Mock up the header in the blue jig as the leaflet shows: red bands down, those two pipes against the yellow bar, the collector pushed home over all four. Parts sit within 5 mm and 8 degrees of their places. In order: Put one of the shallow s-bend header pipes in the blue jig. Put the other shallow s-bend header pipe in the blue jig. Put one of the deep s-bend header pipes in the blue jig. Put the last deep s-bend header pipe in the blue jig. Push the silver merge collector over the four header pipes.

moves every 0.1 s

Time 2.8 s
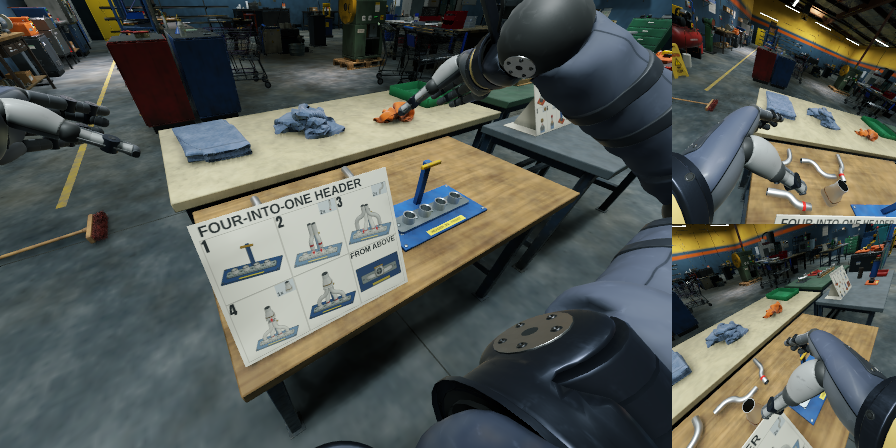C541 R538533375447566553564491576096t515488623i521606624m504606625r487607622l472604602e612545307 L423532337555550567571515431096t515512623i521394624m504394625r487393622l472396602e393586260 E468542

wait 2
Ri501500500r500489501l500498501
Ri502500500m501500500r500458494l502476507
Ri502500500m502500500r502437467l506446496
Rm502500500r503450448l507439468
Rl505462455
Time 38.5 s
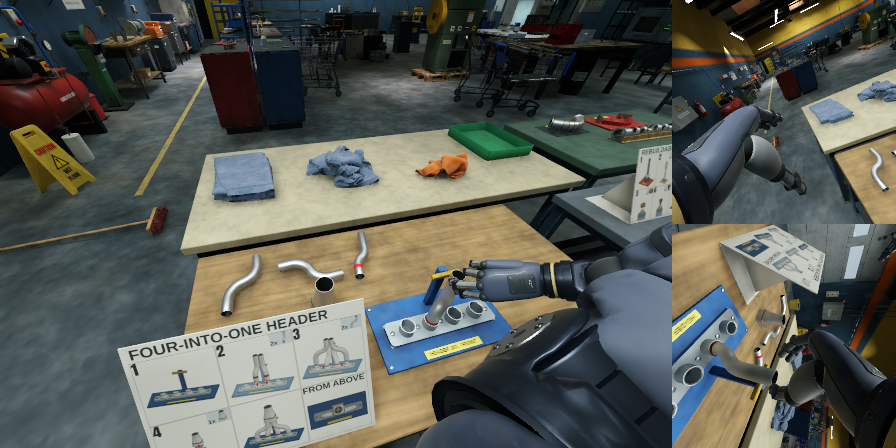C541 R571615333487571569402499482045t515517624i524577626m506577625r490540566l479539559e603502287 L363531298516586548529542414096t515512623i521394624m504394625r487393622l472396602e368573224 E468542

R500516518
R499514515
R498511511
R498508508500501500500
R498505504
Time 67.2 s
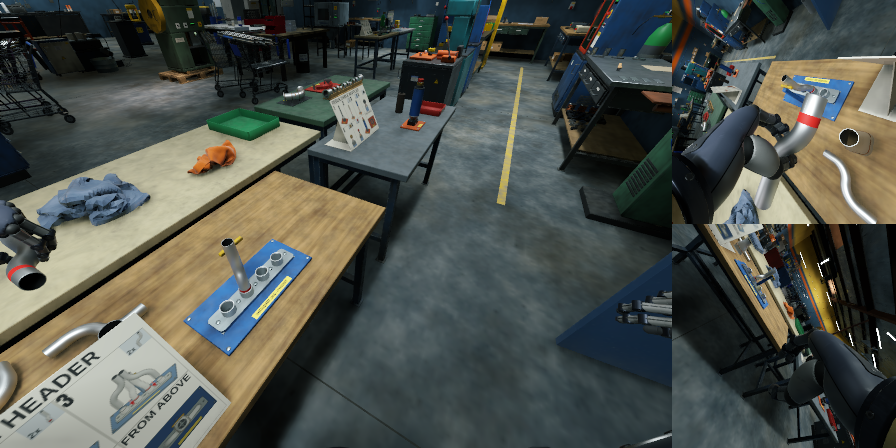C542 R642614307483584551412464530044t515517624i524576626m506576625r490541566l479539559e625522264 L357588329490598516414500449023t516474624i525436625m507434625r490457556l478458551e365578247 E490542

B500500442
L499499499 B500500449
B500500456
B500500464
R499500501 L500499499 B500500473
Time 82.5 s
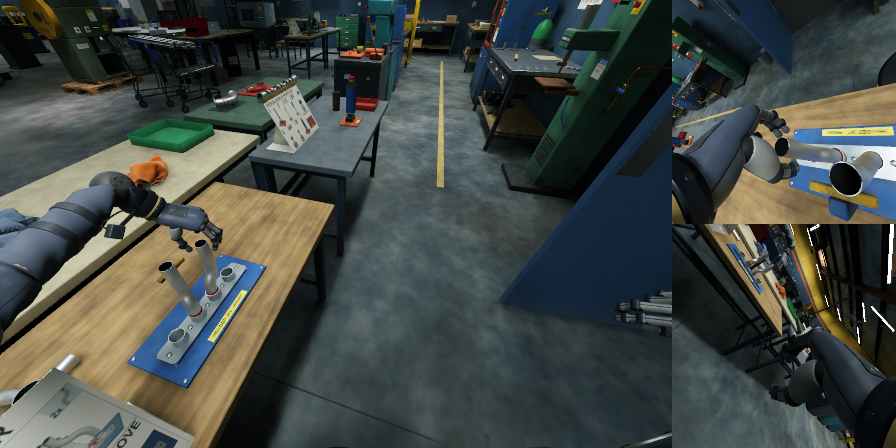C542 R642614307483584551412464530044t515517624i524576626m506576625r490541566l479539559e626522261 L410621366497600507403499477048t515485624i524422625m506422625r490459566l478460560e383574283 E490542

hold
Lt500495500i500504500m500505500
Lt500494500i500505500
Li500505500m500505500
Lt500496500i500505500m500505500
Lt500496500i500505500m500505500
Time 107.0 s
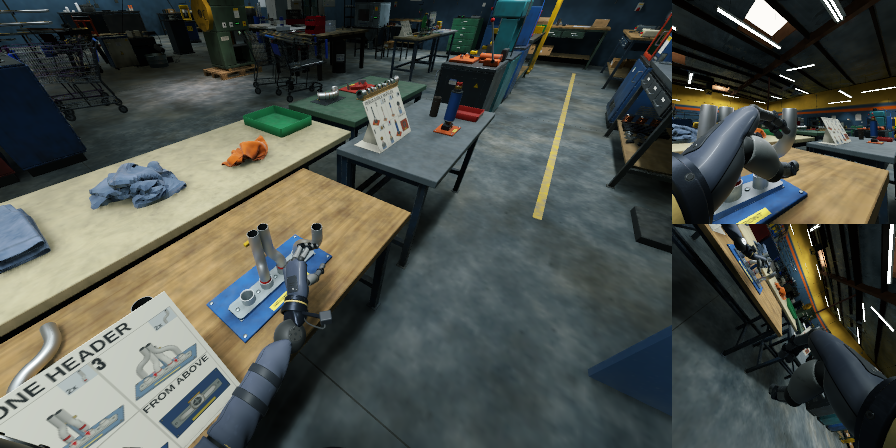C541 R659614254501584554427464558044t515517624i524576626m506576625r490541566l479539559e629522215 L487637368545533583538577448044t515484625i524425625m506424625r490460565l479461559e438637246 E510542

L533500492499515511500r500500502
L533499499499515510500
R499499501 L531497506498515510500
L530496511497515511500
L529495515497514511500
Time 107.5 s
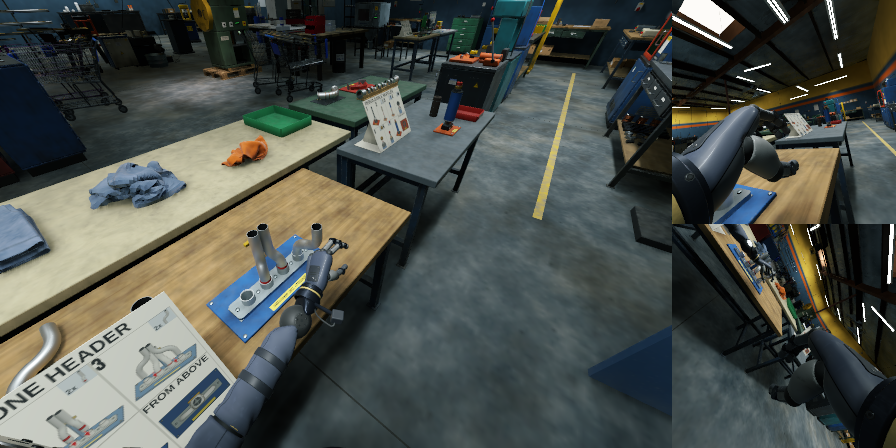C541 R659614254501584554427464558044t515517624i524576626m506576625r490541566l479539559e629522215 L506636369558546567506579440043t515483625i524425625m506424625r490459566l479461559e439636252 E510542

L528495517496514511500
L525494519495513511500
R500500500 L522494519494512512500
L518494519493512513500e517491533
L515493520492511513500e504488539
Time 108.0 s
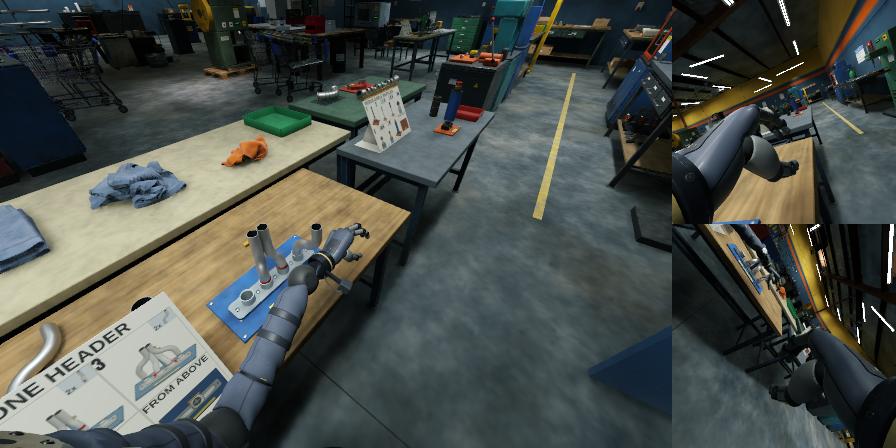C541 R659614254501584554427464558044t515517624i524576626m506576625r490541566l479539559e629522215 L518634379559566546473570434043t515483625i524424625m506424625r490459566l479461559e450633268 E510542

L511493520492509513500e497485542
L507494520491509513500e493482543
L504494519491508514500e490479545
L501493518491507514500e488475544
L496494518491506514500e488471542
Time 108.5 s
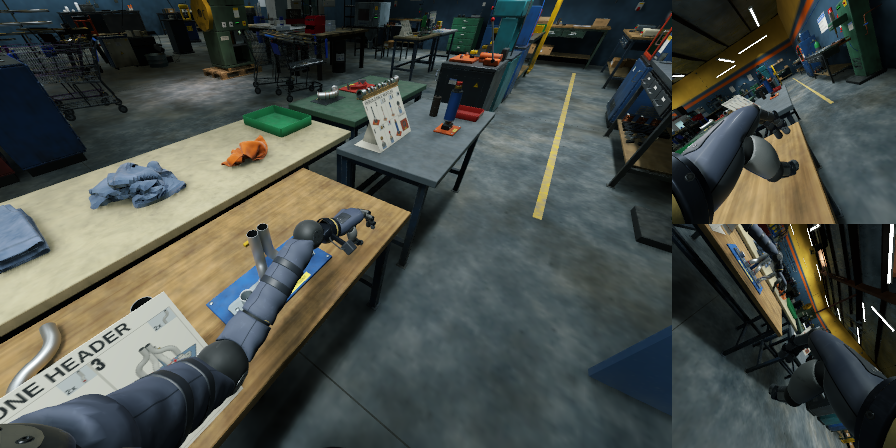C542 R659614254501584554427464558044t515517624i524576626m506576625r490541566l479539559e629522215 L521631388545586525447548430043t515483625i524424625m506424625r490459566l479461559e446623292 E510542

L492494518491505515500e488468540
L487495518490504515500e490466538
L483495517490503515500e496467533
L480495516490502515500
L478495515490502515500
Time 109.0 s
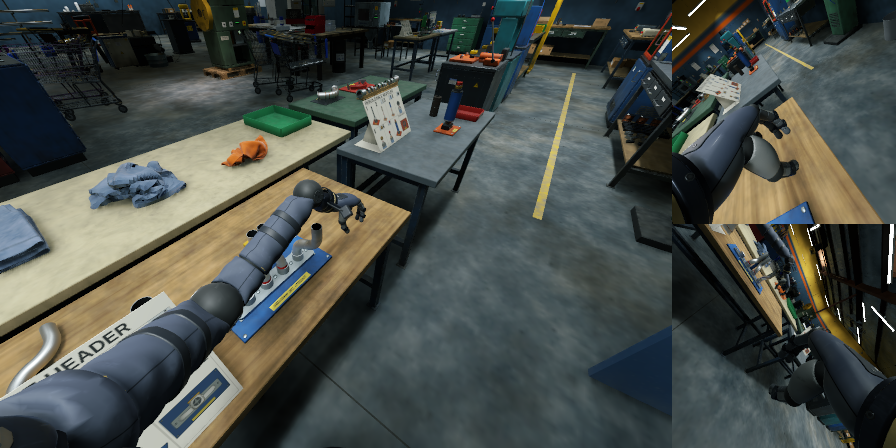C542 R659614254501584554427464558044t515517624i524576626m506576625r490541566l479539559e629522215 L511629397519598506433517428043t515483625i524424625m506424625r490459566l479461559e443605311 E510542

L474495514490501515500
L471494512490501515500
L469494509489500514500
L469495506489500514500
L472496501488501514500
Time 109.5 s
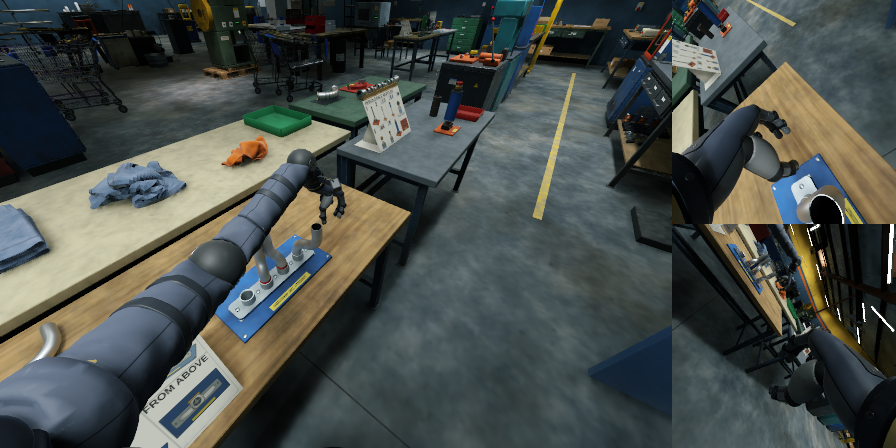C542 R659614254501584554427464558044t515517624i524576626m506576625r490541566l479539559e629522215 L494627402491599485432483429043t515483625i524424625m506424625r490459566l479461559e446587322 E510542

L476496497488501514500
L480497493489501513500
L483499490489501511500
L484505488491501509500
L485511488493501507500
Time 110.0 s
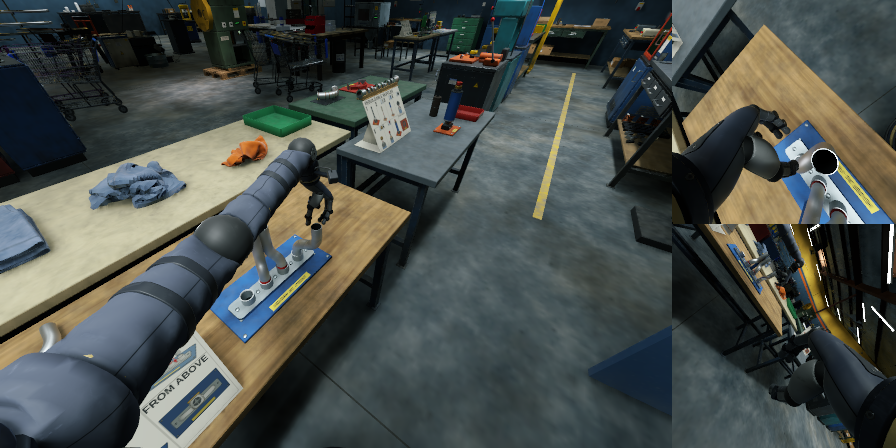C541 R659614254501584554427464558044t515517624i524576626m506576625r490541566l479539559e629522215 L483627396471590467437456436043t515483625i524424625m506424625r490459566l479461559e451576325 E510542

L488516489496500504500
L492516492
L496511495
L499504499
hold
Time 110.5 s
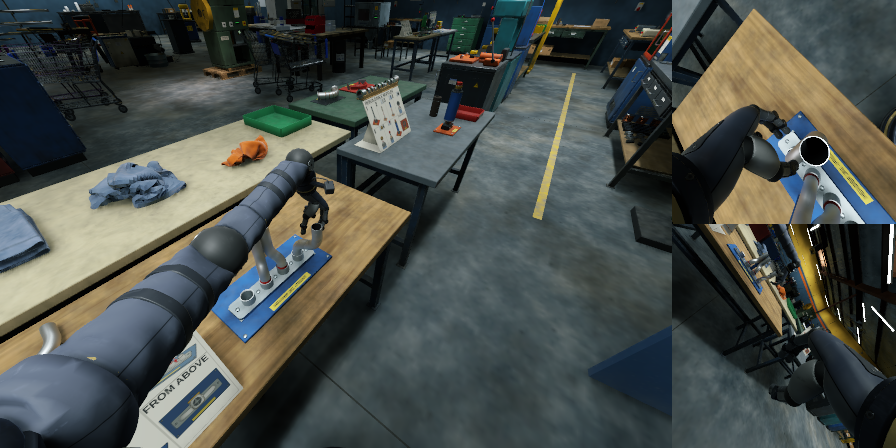C541 R659614254501584554427464558044t515517624i524577626m506576625r490541566l479539559e629522215 L480633393469588465438453437043t515483625i524424625m506424625r490459566l479461559e448581324 E510542

hold
L500499500
hold
L498504497500501501500t500502500i500497500m500498500
L497513492501501503500
L495518490501501503500
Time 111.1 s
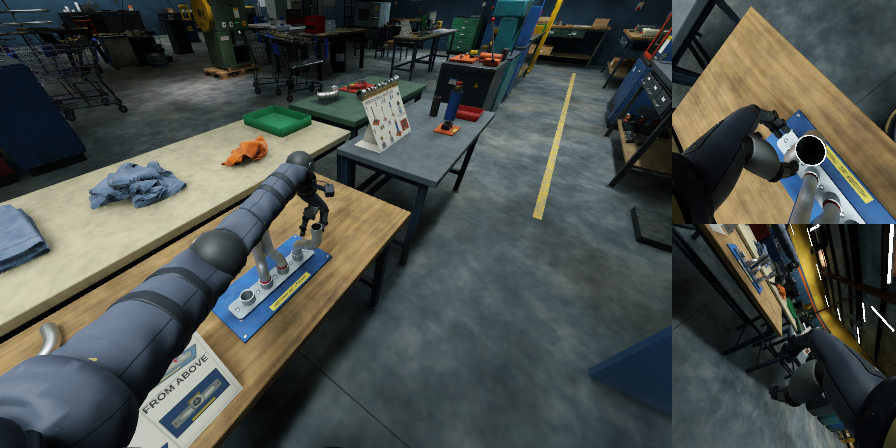C541 R659614254501584554427464558044t515517624i524576626m506576625r490541566l479539559e629522215 L479634392467588466438453438045t515483625i524423625m506423625r490459566l479461559e446584323 E510542

L494518491
L494516493
L495513495501500500500
L497508497
L499504498
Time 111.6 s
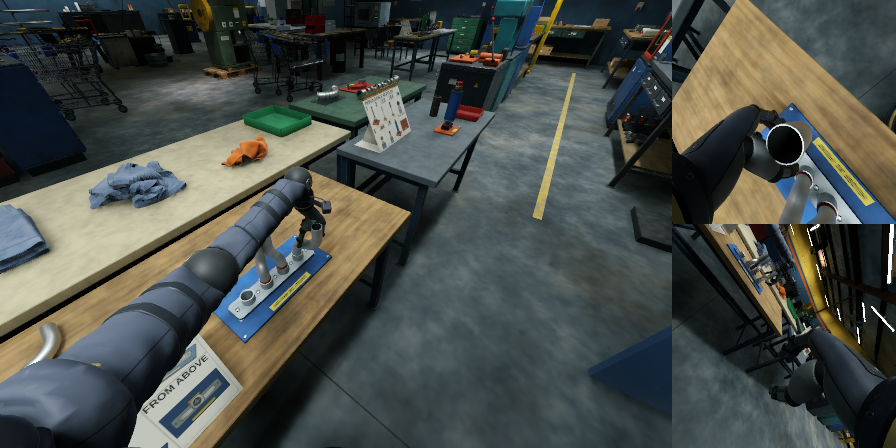C542 R659614254501584554427464558044t515517624i524576626m506576625r490541566l479539559e629522215 L476643388465588467438452437047t515484625i524422625m506422625r490459566l479461559e442591320 E510542

hold
hold
hold
Lt500494500i500505500m500505500
hold
Lt500494500i500505500m500505500
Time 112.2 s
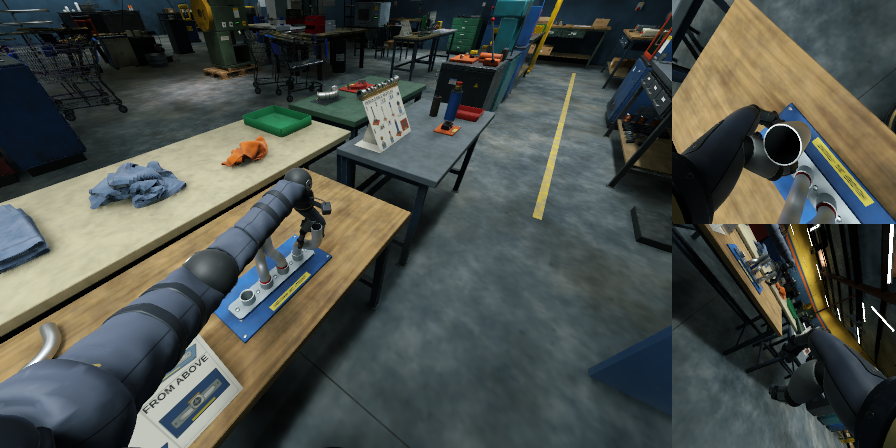C541 R659614254501584554427464558044t515517624i524577626m506576625r490541566l479539559e629522215 L476643388465588467438452437038t515479625i524426625m506426625r490459566l479461559e442591320 E510542

Lt500495500i500505500m500505500
Lt500495500i500505500m500505500
Lt500495500i500505500m500505500
Lt500498500i500505500m500505500
Lt500500499i500505500m500499500
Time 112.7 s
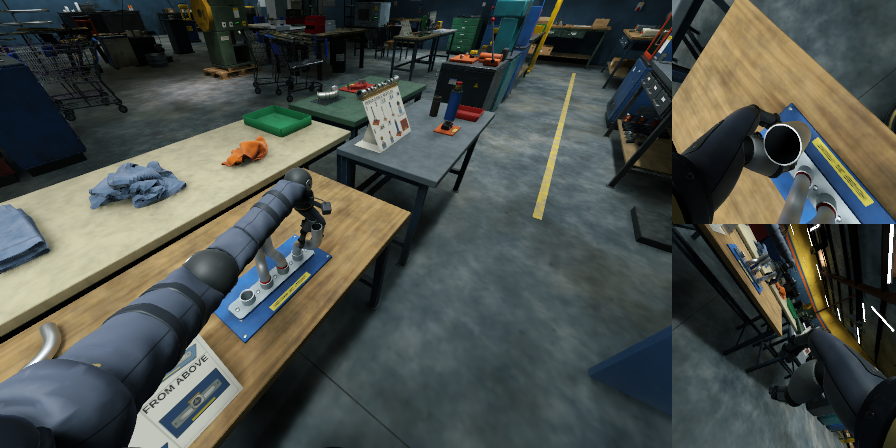C541 R659614254501584554427464558044t515517624i524576626m506576625r490541566l479539559e629522215 L476643388465588467438452437028t515476625i524433626m506432626r490459566l479461559e442591320 E510542

Lt500497499i499501500m500501500
L499500500t502481495i498506498m500507497r500500499l500499499
Lt504466488i498514495m499515494r500500497l500500498
Lt505458481i497520492m499520491l501500497
Li497521492r500500497l501499497
